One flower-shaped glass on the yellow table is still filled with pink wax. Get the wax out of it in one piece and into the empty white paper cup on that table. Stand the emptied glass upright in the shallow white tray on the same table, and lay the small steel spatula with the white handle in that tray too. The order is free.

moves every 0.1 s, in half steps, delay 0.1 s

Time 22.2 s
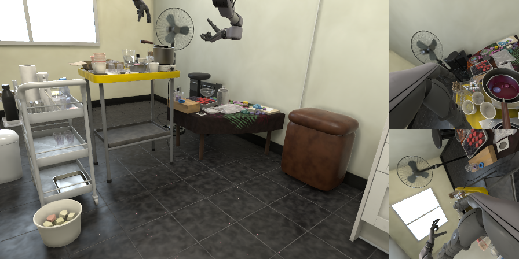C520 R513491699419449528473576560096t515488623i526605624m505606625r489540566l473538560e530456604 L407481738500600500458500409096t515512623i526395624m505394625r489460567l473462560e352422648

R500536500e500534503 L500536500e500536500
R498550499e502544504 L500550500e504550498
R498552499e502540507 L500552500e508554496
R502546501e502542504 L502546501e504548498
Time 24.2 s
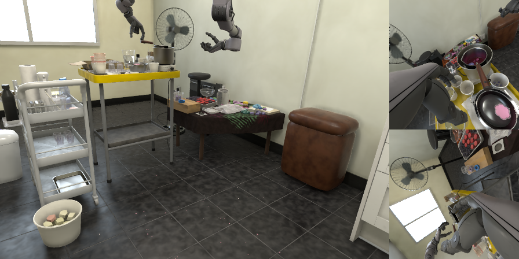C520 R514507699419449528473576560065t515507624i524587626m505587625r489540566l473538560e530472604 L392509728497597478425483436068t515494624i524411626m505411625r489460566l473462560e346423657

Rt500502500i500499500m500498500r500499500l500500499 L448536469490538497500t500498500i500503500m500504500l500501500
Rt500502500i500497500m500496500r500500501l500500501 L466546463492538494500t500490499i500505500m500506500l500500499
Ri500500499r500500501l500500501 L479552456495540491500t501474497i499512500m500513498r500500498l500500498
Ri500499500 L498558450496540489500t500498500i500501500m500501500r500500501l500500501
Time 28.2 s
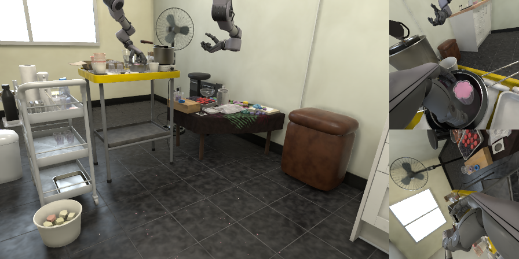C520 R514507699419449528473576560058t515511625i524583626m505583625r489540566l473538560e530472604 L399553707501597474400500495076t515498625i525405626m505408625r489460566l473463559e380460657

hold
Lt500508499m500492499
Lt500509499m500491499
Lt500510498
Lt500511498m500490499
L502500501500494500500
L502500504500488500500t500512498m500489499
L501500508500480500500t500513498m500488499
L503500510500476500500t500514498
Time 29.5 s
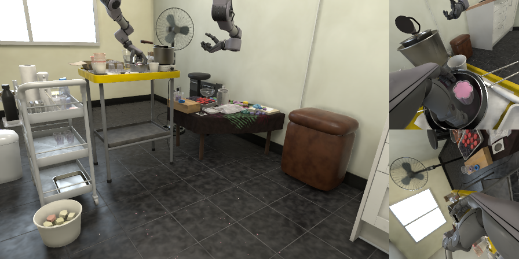C520 R514507699419449528473576560058t515511625i524583626m505583625r489540566l473538560e530472604 L400553710507597475404500472077t515498625i525405626m505407626r489460566l473463559e377459654

L501500508500478500500t501518496
L502500507500484500500t501518496m500485498
L502502504502490501500t501519496
Lt501519495m500484497
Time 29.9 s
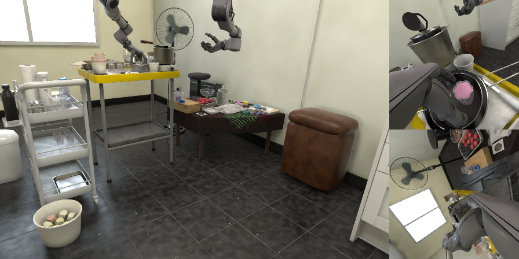C520 R514507699419449528473576560058t515511625i524583626m505583625r489540566l473538560e530472604 L401553711511596476409500459077t515498625i525405626m505408626r489460566l473463559e375459651

L500502500t501520495
Lm500483497
Lt501519495m500482497
Lt501518495m500481497
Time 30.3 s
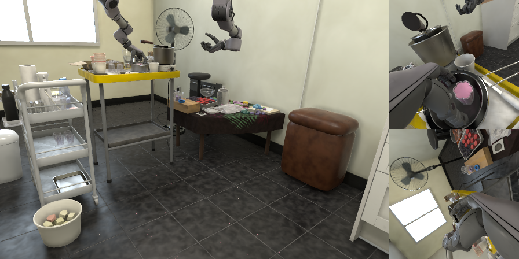C520 R514507699419449528473576560058t515511625i524583626m505583625r489540566l473538560e530472604 L401553711511597477409500458077t515499625i525405626m505408626r489460566l473463559e374459651

Lt501510498i500501500m500493499
Lt500501500i500505500m500502500
Lt500496500i499508500m500504500
Lt500492500i499510500m500505500
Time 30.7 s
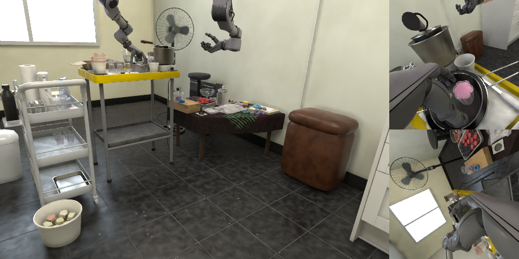C520 R514507699419449528473576560058t515511625i524583626m505583625r489540566l473538560e530472604 L401553711511597477409500458073t515498625i524409626m505410625r489460566l473463559e374459651

Lt500491500i500504500m500505500
Lt500497500i500504500m500505500
Lt500498500i500503500m500504500
Lt500495500i500504500m500504500r500500499
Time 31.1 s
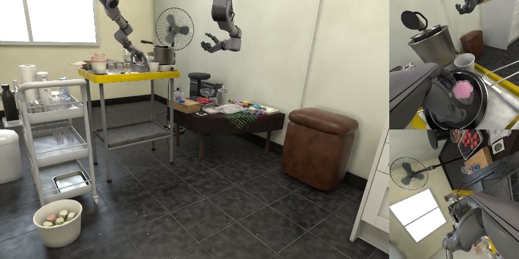C520 R514507699419449528473576560058t515511625i524583626m505583625r489540566l473538560e530472604 L401553711511597477409500458060t515491625i524416626m505416625r489460566l473463559e375459651

Lt501476497i499512499m500511498r500500497l500500498
Lt500500499i500501500m500501500r500501500l500500501
Lt500505500i500498500m500498500r500500501l500500501
L504498495498500499500
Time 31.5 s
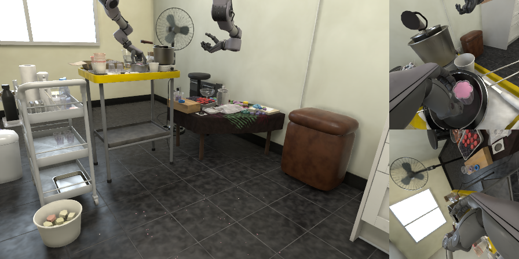C520 R514507699419449528473576560058t515511625i524583626m505583625r489540566l473538560e530472604 L401553711511597477409500459049t515484624i523420625m505420625r489460566l473463559e375459651

L506498489496500499500
L507498485494500498500
L507498485494500498500
L507498488497500498500
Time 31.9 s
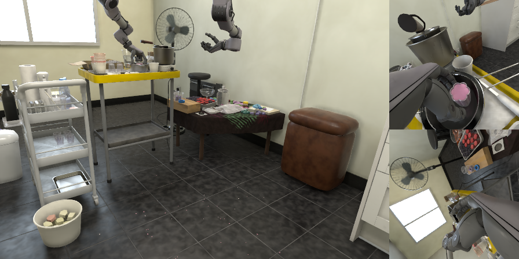C520 R514507699419449528473576560058t515511625i524583626m505583625r489540566l473538560e530472604 L402553709512596474409500459056t515489625i524418625m505418625r489460566l473462560e374459650

L506498489497500498500
L503498492
L502498497
hold
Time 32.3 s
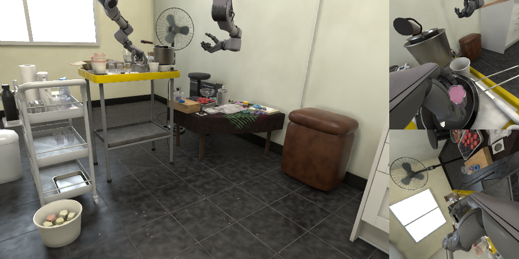C520 R514507699419449528473576560058t515511625i524583626m505583625r489540566l473538560e530472604 L403552707513595472409500459056t515489625i524418625m505418625r489460566l473462560e374459648

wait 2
Lt500496500i500503500m500503500
Lt500492500i499507500m500507500
Lt500489500i499510500m500510500
Lt500489500i499511500m500511500
Lt500497500i500505500m500511500
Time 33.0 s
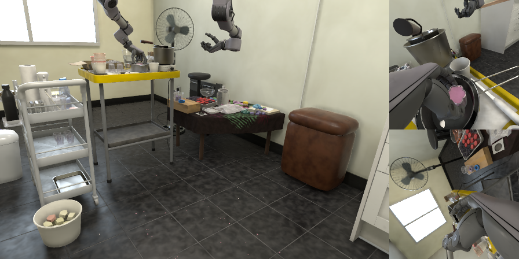C520 R514507699419449528473576560058t515511625i524583626m505583625r489540566l473538560e530472604 L403552707513595472409500459043t515482625i523424626m505424625r489460566l473462560e374459648

Lt500497499i500502499m500500499l500500499
Lt501489498i500504499m500500499r500500497l500500498
Lt501482496i500505498m500501498l500500497
Lt501488498i500505499r500500497
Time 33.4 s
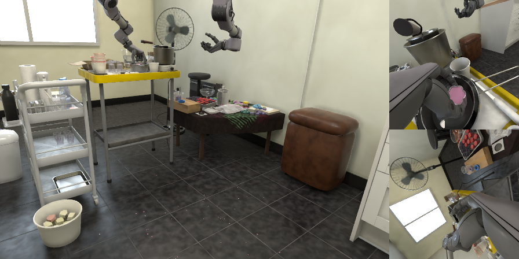C520 R514507699419449528473576560058t515511625i524583626m505583625r489540566l473538560e530472604 L403552707513595472409500459040t515482625i523426625m505428625r489460566l473462559e374459648

Lt501488498i499509499m500506499r500500497l500500498
Lr500500497l500500498
L500500500r500500497l500500498
Lr500500497l500500498
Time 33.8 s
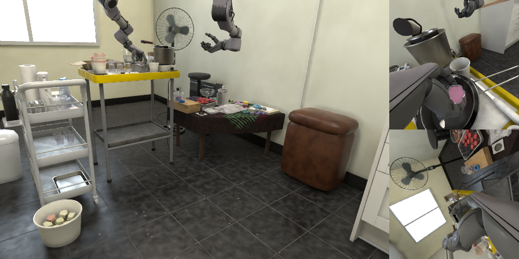C520 R514507699419449528473576560058t515511625i524583626m505583625r489540566l473538560e530472604 L403552707513595472409500459039t515480624i523426626m505427625r489460561l473462556e374459648

hold
Lt502487498r500499497l500499498
L498494499
L497482495
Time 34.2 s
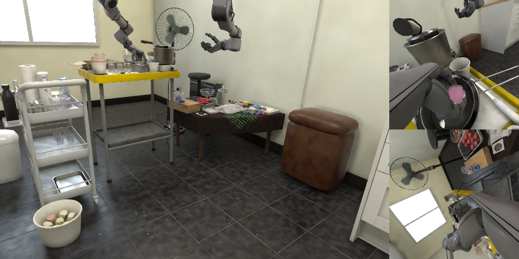C520 R514507699419449528473576560058t515511625i524583626m505583625r489540566l473538560e530472604 L403552707513595472409500459039t515480624i523426626m505428625r488459558l473462554e374459648

L490464490r500499499l500499498
L482446484
L474430472t502486497m500506498r500499499
L467424454497502500500t501485497m500507498r500499499l500499499
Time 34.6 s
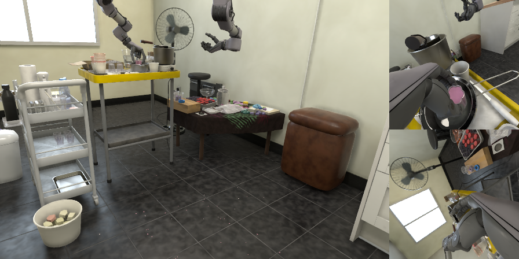C520 R514507699419449528473576560058t515511625i524583626m505583625r489540566l473538560e530472604 L401546705512595472409500458038t515480624i523427626m505428625r488458556l472461552e366454645

L483438434493506499500t502483496i499509498m500508497
L512460416486512499500t501483496
L541476408480516497500
L558478413477514497500
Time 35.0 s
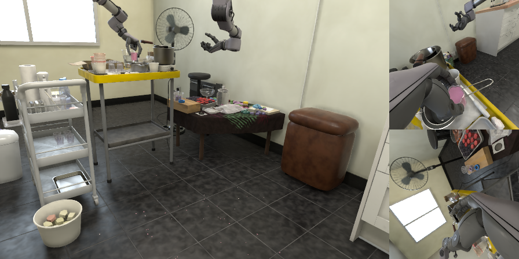C520 R513507699419449528473576560058t515511625i524583626m505583625r489540566l473538560e530472604 L398533692511594468407498462037t515480624i523427625m505428625r488457556l472460551e351438640

L570474433475508496500
L583470453477502494500
L597466477478494493500
L599468504479488494500
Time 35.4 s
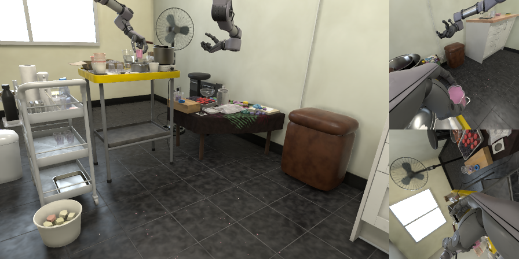C520 R513507699419449528473576560058t515511625i524583626m505583625r489540566l473538560e530472604 L413527676511587452405495469037t515480624i523427625m505428625r488457555l472460551e353441634

L599468526481484492500
L598470541482482491500
L591470549485482490500
L589470555486482492500
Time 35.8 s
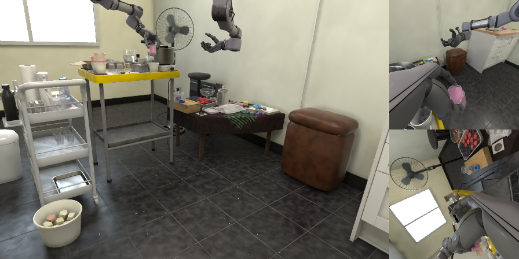C520 R514507699419449528473576560058t515511625i524583626m505583625r489540566l473538560e530472604 L436520681522578441409495459037t515480624i523427625m505428625r488457555l472460551e369457634

L587470555486484492500
L585468557485486490500
L585466557485486490500
L585464557485486490500
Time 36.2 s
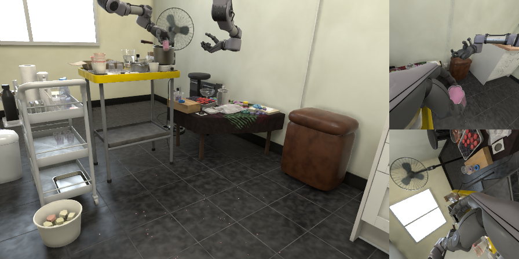C520 R514507699419449528473576560058t515511625i524583626m505583625r489540566l473538560e530472604 L452514691532570437413495451037t515480624i523427625m505428625r488457555l472460551e381465638

L585462551486490489500
L586458552486492489500
L587458551485492490500
L587458548485494490500
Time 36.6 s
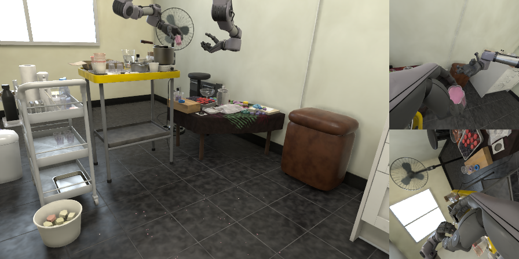C520 R514507699419449528473576560058t515511625i524583626m505583625r489540566l473538560e530472604 L473504703543559432417496444037t515480624i523427625m505428625r488457555l472460551e403471649

L590456545485496490500
L592456541483498492500
L592464531481500492500
L594478520481502492500
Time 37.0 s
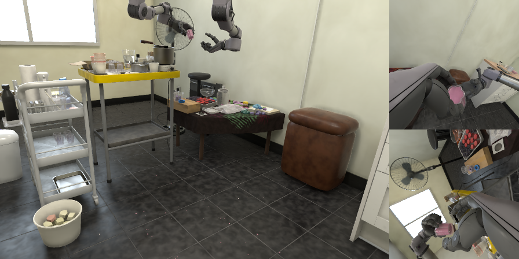C520 R514507699419449528473576560058t515511625i524583626m505583625r489540566l473538560e530472604 L492495712548547426418494443037t515480624i523427625m505428625r488457555l472460551e421470659

L577500499485502496500
L553520478
L528534464
L518538461
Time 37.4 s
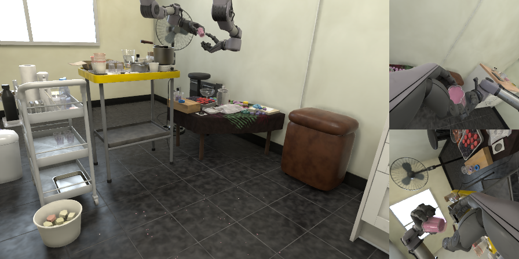C520 R514507699419449528473576560058t515511625i524583626m505583625r489540566l473538560e530472604 L506496710548539422417491445037t515480624i523427625m505428625r488457555l472460551e432470659

L516530470
L514524475
L508516486
L503508492
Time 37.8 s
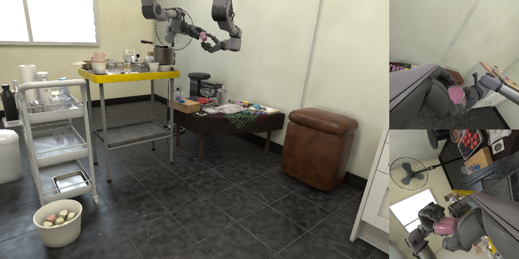C520 R514507699419449528473576560058t515511625i524583626m505583625r489540566l473538560e530472604 L509501704548539422417491444037t515480624i523427625m505428625r488457555l472460551e434471655

L501502498
hold
hold
hold
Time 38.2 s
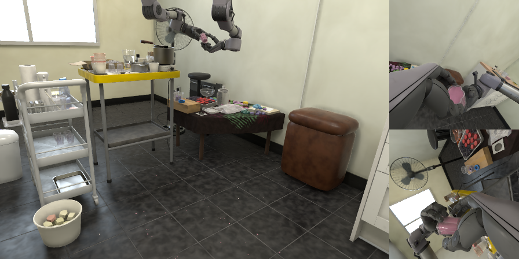C520 R514507699419449528473576560058t515511625i524583626m505583625r489540566l473538560e530472604 L509503703548539422417491444037t515480624i523427625m505428625r488457555l472460551e435471654

Rt500503500i500497500m500497500
Rt500506500i499494500m500493500 Lt503483496
Rt500510500i499491500m500490500
Rt500511500i499489500m500489500
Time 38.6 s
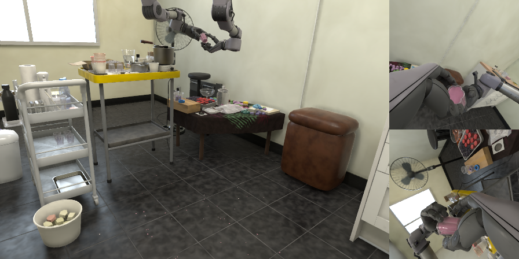C520 R514507699419449528473576560053t515513625i524581626m505580625r489540566l473538560e530472604 L509503703548539422417491444037t515480624i523427625m505428625r488457555l472460551e435471654

Rt500511500i499489500m500489500
Rt500510500i499493500m500498500
Rt500507498i500495498m500497498r500500499
Rt502524492i499487496m500489495r500500497l500500498
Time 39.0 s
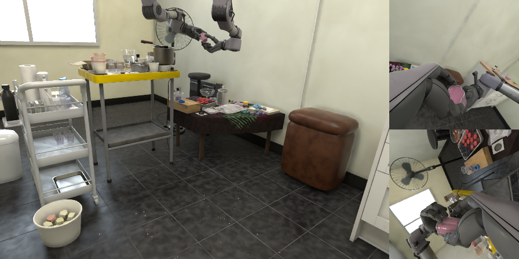C520 R514507699419449528473576560036t515521625i523572626m505571626r489540566l473538560e530472604 L509503703548539422417491444037t516480624i523427625m505428625r488457555l472460551e435471654

Rt504537485i498479493m500481492
Rr500500497l500500497
Rt503528491i499483496m500485495r500500497
Rt502527491i499484496m500486495l500500498
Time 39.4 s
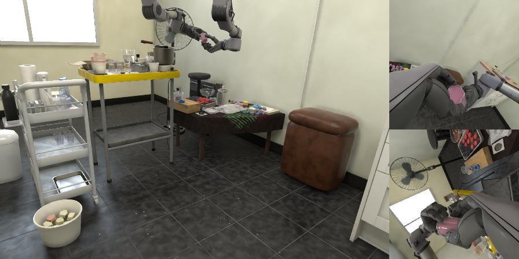C520 R514507699419449528473576560033t515524624i523572625m505571625r489540563l473538557e530472604 L509503703548539422417491444037t516480624i523427625m505428625r488457555l472460551e435471654

Rr500500497l500500498 Lt501483497
Rr500500497l500500498
Rt503529490i499483495m500485494l500500498
Rr500501497l500501498
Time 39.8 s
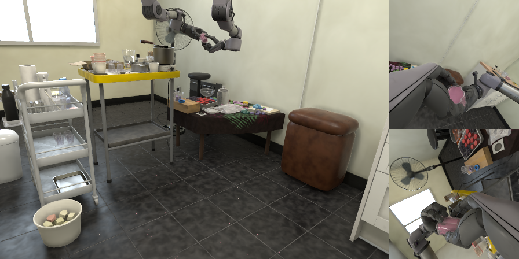C520 R514507699419449528473576560033t515523624i523572625m505571625r489540560l473538555e530472604 L509503703548539422417491444037t515480624i523428625m505428625r488457555l472460551e435471654

Rl500501498
Rm500485495l500501498
Rr500501499l500501498
L500500500t501491498i500504499m500504499
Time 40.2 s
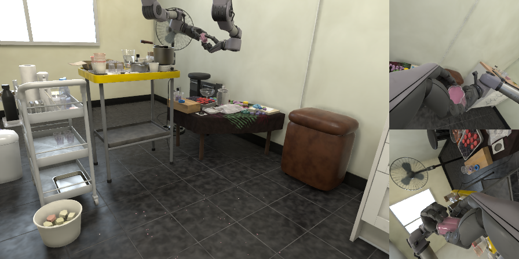C520 R514507699419449528473576560033t515523624i523571625m505571625r488541557l473539552e530472604 L509503703548539422417491444037t515480624i523428625m505428625r488457555l472460551e435471654

Lt500499500i500500501m500501500
Lt500501500i500499500m500499500
hold
Lt500501500i500499500m500499500
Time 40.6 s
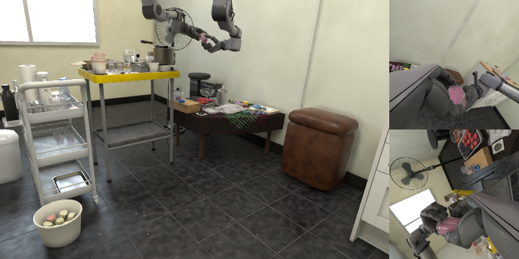C520 R514507699419449528473576560033t515523624i523571625m505571625r488542556l472539551e530472604 L509503703548539422417491444041t515482624i523426626m505427625r488457555l472460551e435471654

Li500499500m500499500
Lt500504500i501494500m500495500r500500501
Lt500507500i501493500m500492500r500502505l500501504
Lt500505500m500494500r500503506l501503505
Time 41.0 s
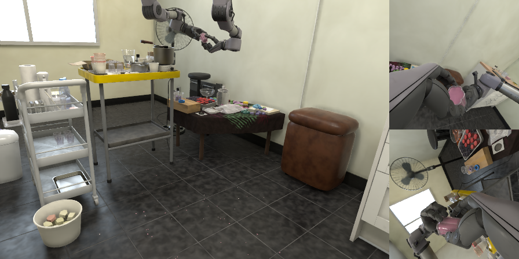C520 R514507699419449528473576560033t514523624i523571625m505571625r488542556l472539551e530472604 L509503703548539422417491444044t515483624i523424626m505425625r488457556l472460551e435471654

Lr500503507l501502506
Lm500499500r500501506l500501505
hold
L498498503l500500502
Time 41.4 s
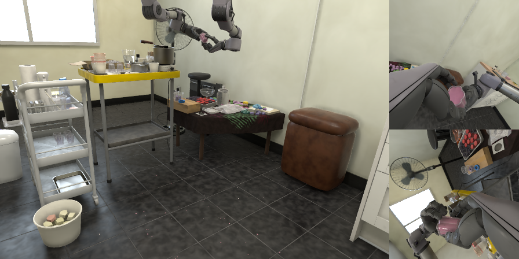C520 R514507699419449528473576560033t514523624i523571625m505571625r488542556l472539551e530472604 L509503703548539422417491444054t515488624i524419626m505419625r489460563l473462557e435471654

L495492506l500500501
L490484515r500500501
L487476523
L487476526
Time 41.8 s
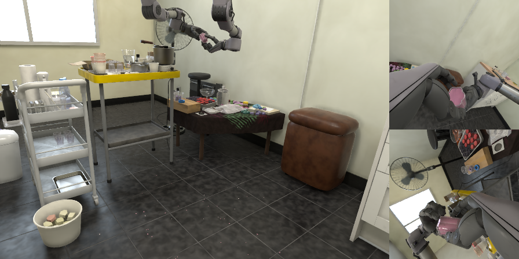C520 R514507699419449528473576560033t514523624i523571625m505571625r488542556l472539551e530472604 L508500705548540422417491444055t515488624i524419626m505419625r489460566l473462559e433470656

L490482520
L494490511
L496496505
L499498502
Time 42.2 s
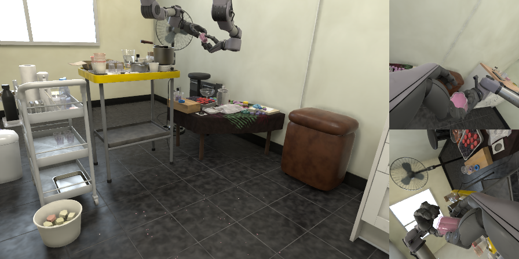C520 R514507699419449528473576560033t514523624i523571625m505571625r488542556l472539551e530472604 L506497709548540422417491444055t515488624i524419626m505419625r489460566l473462559e432470659

hold
hold
hold
L488504496500496503500t500496500i500503500m500503500
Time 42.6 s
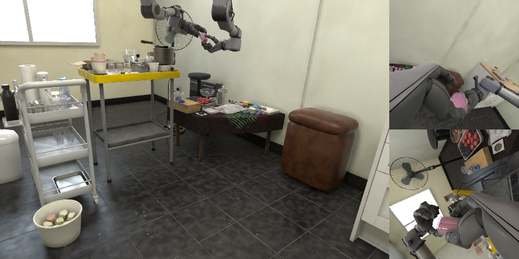C520 R514507699419449528473576560033t514523624i523571625m505571625r488542556l472539551e530472604 L506497709548539422417491444055t515488624i524419626m505419625r489460566l473462559e432470659

Rt505529490r500501499l500501500 L472510493501490508500t500493500i499507500m500507500
R498500499505504497500 L448522485505484517500t500490500i499510500m500510501
R498500499509508495500 L432528477507478523500t500489500i499511500m500511501
R498500499515514491500 L421532468507472526500t500491500i499506500m500505500
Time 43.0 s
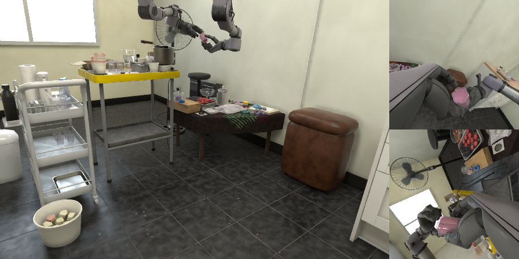C520 R514507699418450528475574562033t515523624i523571625m505571625r488543555l472540551e529473603 L499500707551546427423486437039t515481625i523427626m505427626r489460566l473462559e424473649

R500500500517516491500 L422532467509470525500t500497500i500505500m500505500
R502498501519518489500 L422532467510470526500m500502499
R503498500517518488500 L425530466509472525500t501496499i500505499m500505499r500500499
R501500498515518487500 L425530466509472525500t500498500i500501500m500501500r500500499
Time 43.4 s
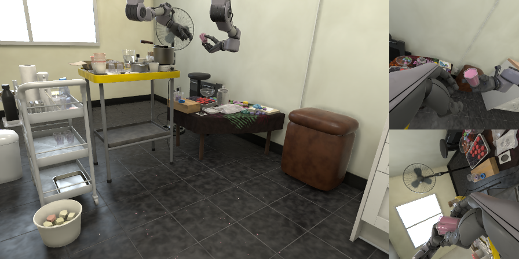C520 R514507699418452531486569571033t516523624i523571625m505571625r488543555l472540551e527473600 L484506702555558440440478423028t515475625i522433626m505432626r489460566l473462559e414474636

R501498498515518487500 L423530468507470526500r500499500
R502498497514518488500 L422530470507470526500i500498500r500500501
R504498498514518488500 L421530471507470526500
R505498497514520485500 L418530472507470526500
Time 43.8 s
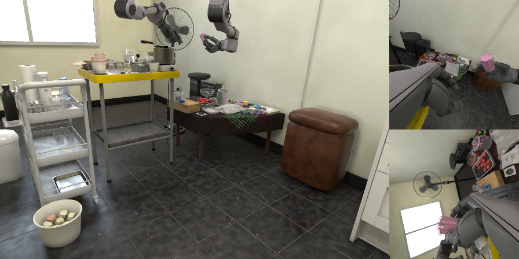C520 R514507699418456537504560580033t516523624i523571625m505571625r488543555l472540551e524474594 L466513696554573458465474410025t515473625i522433626m505434626r489460566l473462559e402471615

R505498497514520485500 L418530474506470528500
R507498495512520484500 L416532475505470529500
R507498495511520486500 L417532476505472529500
R506498492510520485500 L417532476505472529500
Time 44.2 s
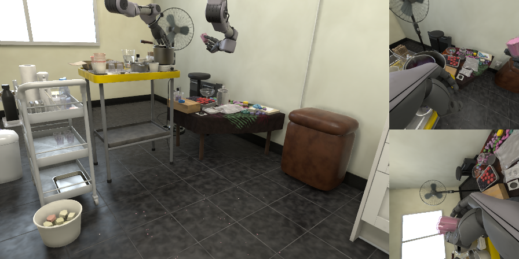C520 R516507698419461543519552583033t516523624i523571625m505571625r488543555l472540551e521475590 L451519691548583471487474404026t515474625i522433625m505434626r489460567l473462559e398467604

R508498493510520485500 L414534473505470529500
R509498492508518483500 L416536475503470528500
R509498492508518483500 L416538475502472530500
R509498492508520483500 L418538474502472530500
